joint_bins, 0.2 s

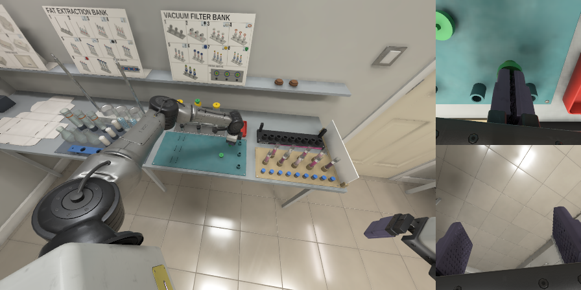R joints 105 37 -86 110 106 -98 74, 464 -138 1199, 0 0 -100, 0 -100 0, 94. L joints 68 54 -93 76 82 -67 -29, 554 425 841, 0 0 -100, 80 60 0, 3. Torso joints 377. Head 55 54. Camera 201 60 1516, 33 48 -81, 82 -57 0

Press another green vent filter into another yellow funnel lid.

128 128 128 128 128 128 128 255 141 137 132 141 132 112 130 0 128 128 128
